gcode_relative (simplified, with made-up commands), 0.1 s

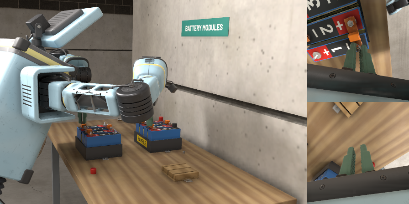R 370 -385 197, 0 0 -100, -74 -68 0, 13. L 332 29 130, 1 0 -100, -68 73 0, 9. Base. Camera -467 -1329 495, 66 73 -17, 74 -67 3

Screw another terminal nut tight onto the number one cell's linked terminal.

T2 G91 G1 X1.0 Y0.5 Z-0.5 A0.0 B0.0 C0.0 S0.0
